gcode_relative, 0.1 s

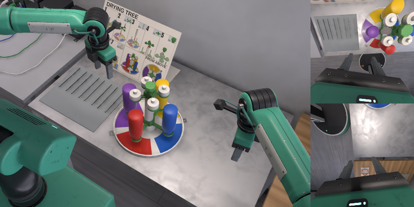R 512 -331 331, -1 -1 -100, 99 17 -1, 60. L 548 201 322, 2 -2 -100, -22 -97 1, 58. Base. Camera -48 -359 1141, 54 31 -78, 54 -84 4

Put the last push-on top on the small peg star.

T2 G91 G1 X-5.4 Y17.1 Z4.2
